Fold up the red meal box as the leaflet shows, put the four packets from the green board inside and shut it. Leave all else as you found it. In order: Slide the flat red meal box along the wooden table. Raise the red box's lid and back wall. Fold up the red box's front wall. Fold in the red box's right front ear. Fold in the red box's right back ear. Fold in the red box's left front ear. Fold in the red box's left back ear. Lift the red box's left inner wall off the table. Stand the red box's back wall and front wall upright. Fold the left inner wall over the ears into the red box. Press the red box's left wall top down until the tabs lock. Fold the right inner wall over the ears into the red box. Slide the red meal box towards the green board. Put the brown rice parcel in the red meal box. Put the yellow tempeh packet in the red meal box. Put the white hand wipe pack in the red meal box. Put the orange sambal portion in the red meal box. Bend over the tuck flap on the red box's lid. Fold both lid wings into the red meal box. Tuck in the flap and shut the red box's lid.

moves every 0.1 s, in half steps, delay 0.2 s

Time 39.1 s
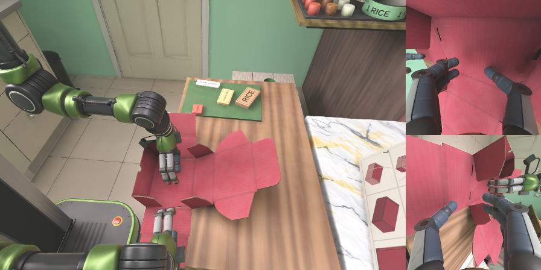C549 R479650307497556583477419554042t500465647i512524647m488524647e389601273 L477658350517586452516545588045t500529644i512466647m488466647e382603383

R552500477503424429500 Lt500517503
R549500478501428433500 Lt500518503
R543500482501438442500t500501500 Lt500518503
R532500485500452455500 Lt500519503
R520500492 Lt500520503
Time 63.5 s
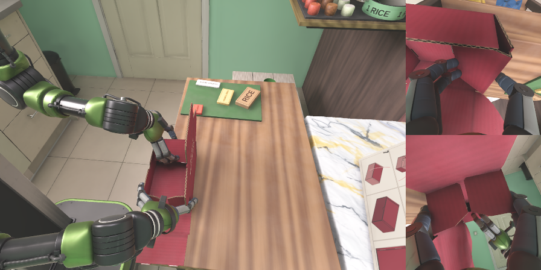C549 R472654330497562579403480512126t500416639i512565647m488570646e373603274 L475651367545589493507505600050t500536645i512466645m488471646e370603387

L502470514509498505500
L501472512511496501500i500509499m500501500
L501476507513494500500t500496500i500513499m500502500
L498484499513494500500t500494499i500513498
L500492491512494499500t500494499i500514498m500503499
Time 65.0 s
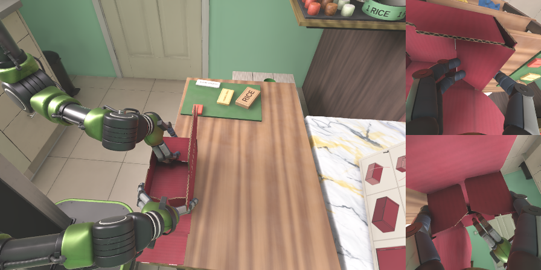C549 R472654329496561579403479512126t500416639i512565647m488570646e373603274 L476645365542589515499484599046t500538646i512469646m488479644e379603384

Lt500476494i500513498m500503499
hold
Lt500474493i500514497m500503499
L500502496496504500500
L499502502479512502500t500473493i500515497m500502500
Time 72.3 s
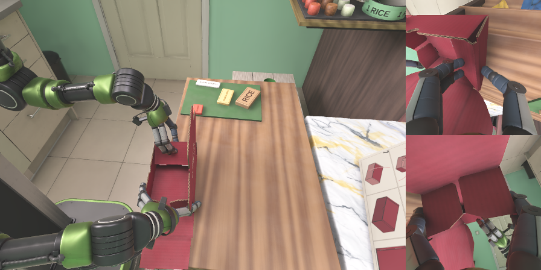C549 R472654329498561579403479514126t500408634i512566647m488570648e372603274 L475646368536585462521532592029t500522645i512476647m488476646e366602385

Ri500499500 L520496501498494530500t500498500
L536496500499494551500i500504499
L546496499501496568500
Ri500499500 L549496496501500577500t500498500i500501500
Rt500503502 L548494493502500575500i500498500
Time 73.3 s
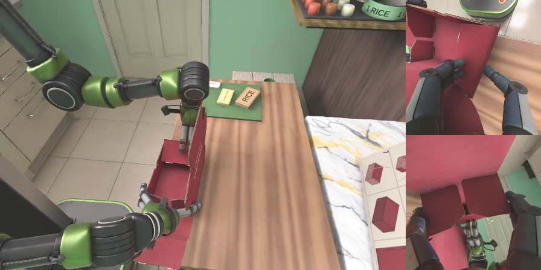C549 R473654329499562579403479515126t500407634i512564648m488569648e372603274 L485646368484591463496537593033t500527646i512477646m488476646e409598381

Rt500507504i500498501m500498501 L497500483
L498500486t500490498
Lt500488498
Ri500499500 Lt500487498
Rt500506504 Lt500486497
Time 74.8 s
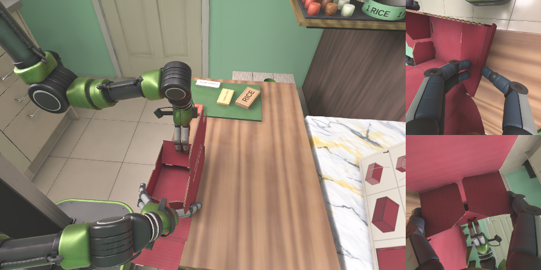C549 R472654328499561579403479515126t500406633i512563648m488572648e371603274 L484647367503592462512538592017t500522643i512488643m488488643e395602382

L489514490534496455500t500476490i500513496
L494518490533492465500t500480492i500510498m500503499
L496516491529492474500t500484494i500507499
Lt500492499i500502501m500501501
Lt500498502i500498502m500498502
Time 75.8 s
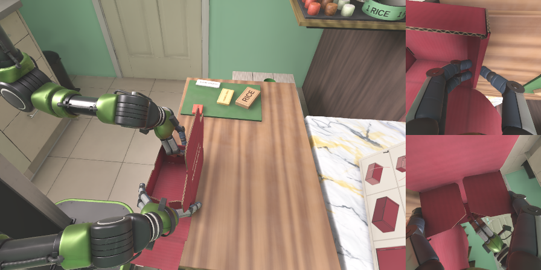C549 R472654328499561579403479514126t500407633i512564648m488573647e372603274 L482649366541590489519503598012t500519644i512489644m488490644e375603385

Lt500501500i500498500m500497501
Lt500501500m500498501
Li500498501m500498500
hold
hold
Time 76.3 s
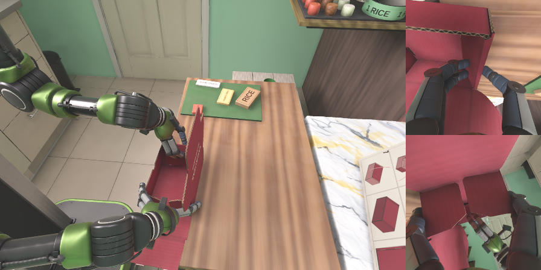C549 R472654329498561579403479514126t500407633i512564648m488573647e372603274 L482649366541591489519503598020t500522645i512485645m488484646e375603385

hold
L500502500
L499510502503498499500
L498520504
L495530504503498499500
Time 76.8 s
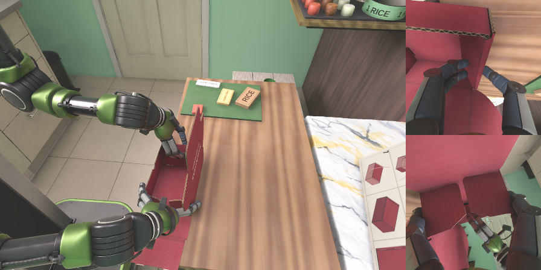C549 R472654329498561579403479514126t500407633i512564648m488573647e372603274 L482649366541591489519503598022t500523645i512484646m488483646e375603385

Ri500498500m500495501 L495536506
Rt500505504i500497501m500494502 L495538506500500500500
L495536504497500501500
L496524503t500499500i500497500m500497500
Rt500504502i500499500m500497501 Li500496500
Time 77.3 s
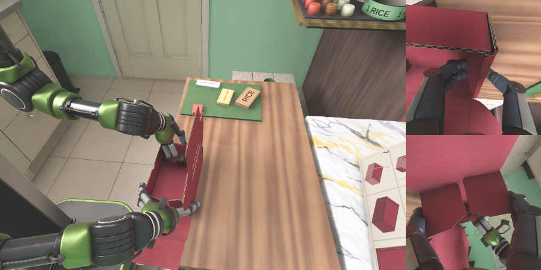C549 R472654329498562579403480514126t500407634i512564648m488572647e372603274 L482655367541591490518502598022t500522645i512483646m488483646e375603385

Rt500503502i500500499m500498501 L499504502
Rt500502501i500501500m500499500 Li500498500
hold
Ri500499501m500497501
Rt500506503i500497500m500494502 L499500502496502500500t500496500m500504500
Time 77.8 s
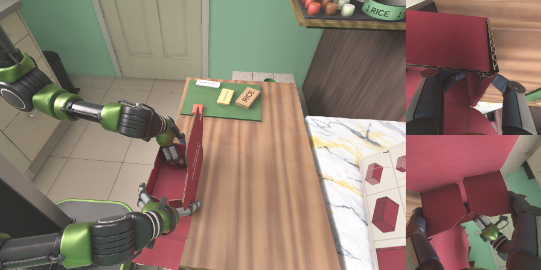C549 R472654329498562579403480514126t500407633i512565648m488573647e372603274 L482658368541591489518503598025t500522645i512479647m488480646e375603385

Rt500508505i500494501m500492503 L498500504490506502500
Ri500496501 L498500508481510502500t500496500
Rt500506504m500494502 L499500511476512503500t500495498i500504499m500503499
Rt500504502i500499500m500496501 L499498511470514505500t500484493i500514495m500512495
Rt500503502 L499496511469514504500t500475486i500522491m500521490
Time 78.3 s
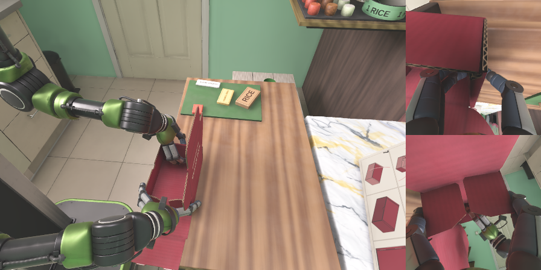C549 R472654329498562579403480513126t500408634i512564648m488571647e372603274 L482659368539590482522510597021t500518645i512478647m488482646e374603385

Rm500496501 L501496507473512504500t500474486i500522491m500522490
Rt500502501i500499500m500496501 L499496502483508503500t500478488i500516494m500517493
Rt500501500m500497501 Li500516494m500518493
Rt500500501i500501500m500498501 Lt500480490i500517493m500518492
Rt500500501 Li500517492
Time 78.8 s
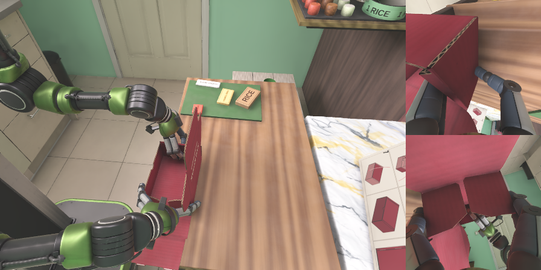C549 R472654329498562579403480513126t500408634i512565647m488572646e372603274 L482659370534587463529528592003t500510641i512489644m488489644e372603385

Rm500498501 Lm500518491
Rt500501500m500498501
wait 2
Rt500503502i500497501m500494502
Rt500502501i500498500 L498498499501500498500i500518491
Rm500495502 L497498496510494498500
Rt500501501i500499500m500497501 L496500494520488497500
Ri500501500m500498501 L496502491527484496500
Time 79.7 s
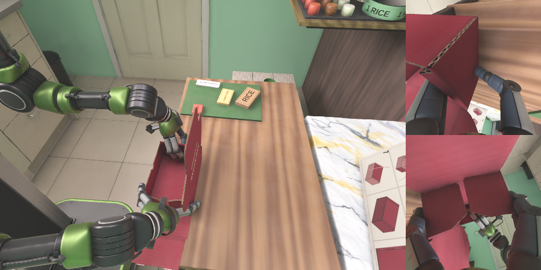C549 R472654329498561579403479513126t500407633i512565647m488572646e372603274 L482658369534586463529527592003t500510641i512489644m488490644e372603385

Rt500500501 L497504492532482494500
Rm500498501 L497504492532482494500
Rm500498501 L499504493532482494500
Rt500503502i500498501m500496502 L499504493532482494500m500516493
Rt500506503i500495501m500492502 L499506493532484494500
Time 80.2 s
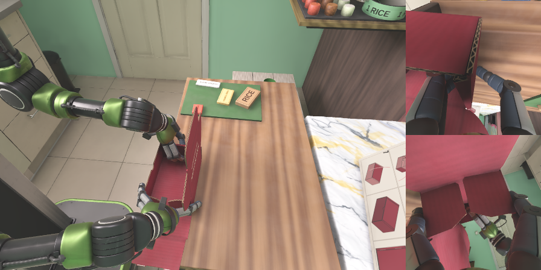C549 R472654329498561579403479513126t500406633i512566647m488573646e372603274 L482659369540590483520510597003t500511642i512491643m488491644e373603385

Rt500510506i500492502m500489504 L500506496
Rt500510506i500492502m500488504 L499506497513494497500
Rt500506504i500496501m500493502 L500504500504498500500t500476487i500514493m500514494
Rt500504502i500498500m500495501
Rt500502501i500500501m500497501
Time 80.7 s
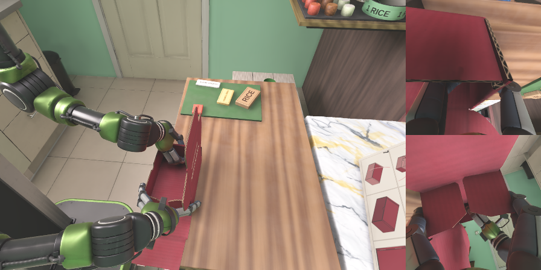C549 R472654329498561579403479513126t500408634i512564648m488570647e372603274 L482660368544590503510491599003t500512643i512492642m488492643e377603384

Rt500501501i500501500m500498501
Rt500501501i500501500m500499501 Lt500488495i500508497m500507498
Rt500501501 Lt500501500i500501500m500501500
Rt500503501i500499500m500496501 Lt500501500i500499500m500499500
Rt500504503i500497501m500494502 Lt500502500i500497500m500497500
Lt500502499i500496500m500496500
Rt500503502m500496501 Lt500508500i500489502m500489501
Rt500502501i500499500m500497501 Lt500520501i500477503m500477502
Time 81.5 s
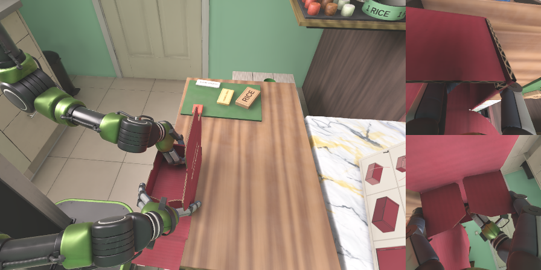C549 R472654329498561579403479513126t500407633i512565647m488571647e372603274 L482660368543590504510491599007t500515644i512491642m488490643e378603384

Rt500501501i500501500m500498501 Lt500518502i500473504m500480503
Rt500501501m500499501 Lt500512501i500473503
Rt500501501 Lt500504501i500475503
Rt500503502i500499500m500497501 L498506499i500478502
Rt500506504i500496501m500493502 Li500480502
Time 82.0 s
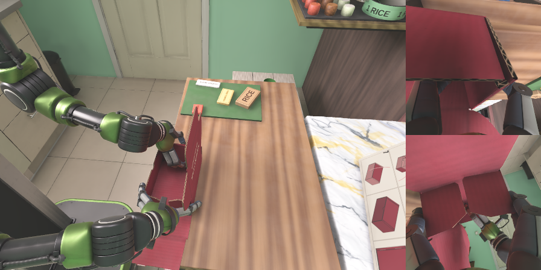C549 R472654329498561579403479513126t500406633i512565647m488571647e372603274 L482660368543590504510491599042t500532645i512475644m488470646e378603384

Rt500510505i500492501m500490503 Li500482502
Rt500510506i500492502m500490503 Li500482503
Rt500507504i500495501m500493502 L496504498497502501500
Rt500504503i500498501m500495502 L494500495492504503500i500483503
Rt500502501i500499500m500497501 L492492494486508502500i500485503
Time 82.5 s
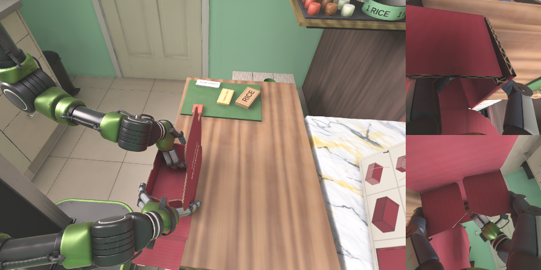C549 R472654329498561579403479513126t500409634i512563648m488570647e372603274 L482659368543590503510491599051t500534646i512465645m488467646e378603384

Rt500501501i500501500m500498501 L491480495483510503500i500489502
Rt500501501m500498501 L492468503479510501500i500496501
Rt500501501i500501500m500498501 L495456511479510502500i500512499
Rt500501501m500499501 L494448517472512506500i500516498
Rt500502501i500499500m500496501 L492434520462516512500i500515498
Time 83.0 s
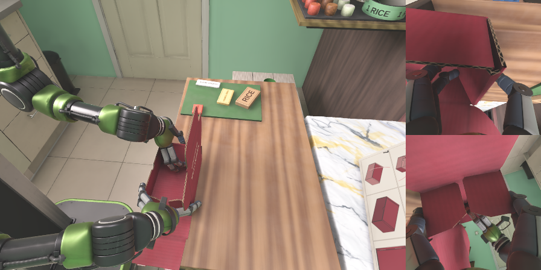C549 R472654329498561579403479513126t500407633i512565647m488571647e372603274 L481657367542591492515501599059t500534646i512450648m488467646e375603385

Rt500504503i500497501m500494502 L491426518453520517500
Rt500507504i500494501m500491503 L491426513450522519500
Rt500506504i500496501m500494502 L492434507448522523500
Rt500504502i500498500m500495501 L494446499447522525500
Rt500502501i500500499m500497501 L493458492445520524500
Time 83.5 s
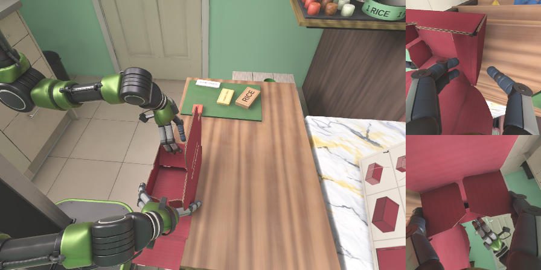C549 R472654329498561579403479513126t500407634i512564648m488571647e372603274 L479644370531588464525530592050t500534646i512466646m488467646e373603384

Rt500501501i500501500m500498501 L493470487445520524500
L494480486444518521500
Rt500501501i500501500m500498501 L496486487443518520500
Rm500498501 L496498487443516518500
Rt500503502i500498500m500496501 L496510487447514516500
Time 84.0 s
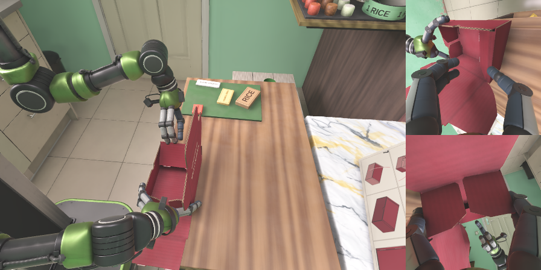C549 R472654329498562579403479513126t500407633i512565647m488571647e372603274 L478635368510570429528566569050t500534646i512467646m488467646e384603384

Rt500504503i500497501m500494502 L497522489458510512500
L496528495474506507500
Rt500503501i500499500m500496501 L497530501
Rt500502501i500501500m500498501 L497534501
L496532500t500508501
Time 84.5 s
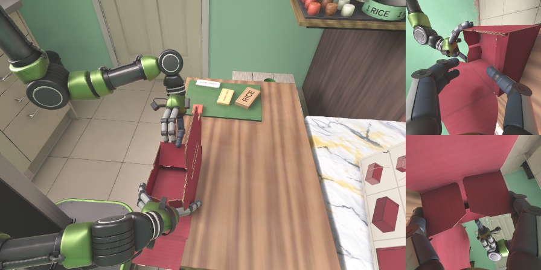C549 R472654329498562579403479513126t500407634i512564647m488571647e372603274 L477636365497544410526587541048t500532645i512467646m488467646e391602387

Rt500501501m500499501 L494526499t500514502
Ri500501500m500499500 L494518495t500519503
L493510492t500524504
Rt500504502i500498500m500496501 L491508491t500527504
Rt500505504i500497501m500495502 L491508491t500530504
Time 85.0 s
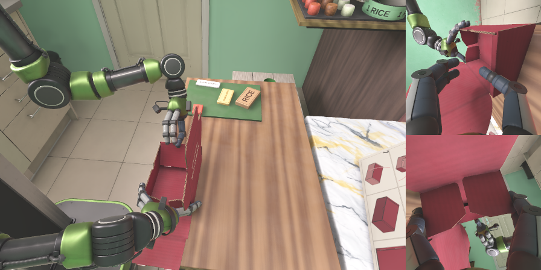C549 R472654329498561579403479513126t500406633i512566647m488572647e372603274 L478639366496541409527588539035t500519642i512467646m488467646e392602387

Rt500505503 Lt500531503
Rt500503502i500499500m500497501 Lt500532503
Rt500502501i500501500m500498501 Lt500533502
Lt500534502
Rt500501501i500502499m500499500 L494516495t500513504i500504500m500504500
